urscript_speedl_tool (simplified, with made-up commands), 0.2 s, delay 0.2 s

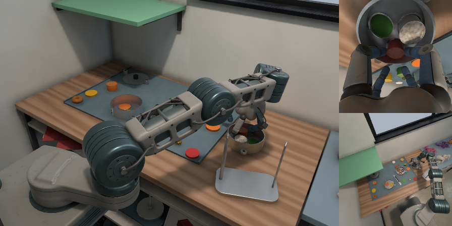R 277 620 883, -10 93 36, -85 -27 46, 58, tips 0 -41 157, 41 0 157, 0 36 156, -36 0 156. Base. Camera 667, 1 55 84, 100 -2 0

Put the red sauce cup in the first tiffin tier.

speedl(in_tool([0.000, 0.000, 0.000, 0.00, 0.00, 0.00]), a=5)
rq_move(158)
set_thumb([0.000, -0.022, 0.005])
set_index([0.030, 0.000, 0.005])
set_middle([0.000, 0.014, 0.001])
set_ring([-0.014, 0.000, 0.001])
set_base([0.000, 0.000, 0.00])
